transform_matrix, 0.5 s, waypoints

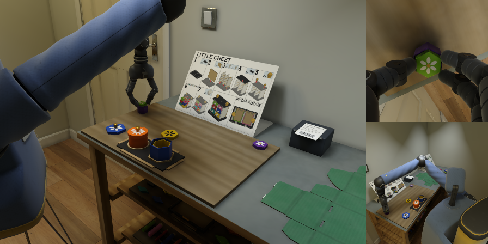R 582 341 68, 0 1 -100, -100 6 0, 32, tips 0 -26 177, 15 28 178, -15 28 178. Base. Camera 300 -876 545, 33 84 -42, 93 -36 2
matrix: -0.064 -0.998 -0.003 0.582 -0.998 0.064 0.009 0.341 -0.009 0.004 -1.000 0.068; gripper: 0.032; thumb: 0.000 -0.026 0.177; index: 0.015 0.028 0.178; middle: -0.015 0.028 0.178
base: 0.000 0.000 0.000

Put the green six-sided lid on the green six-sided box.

matrix: -0.064 -0.998 -0.003 0.582 -0.998 0.064 0.009 0.340 -0.009 0.004 -1.000 0.068; gripper: 0.034; thumb: 0.000 -0.027 0.177; index: 0.015 0.029 0.178; middle: -0.015 0.029 0.178
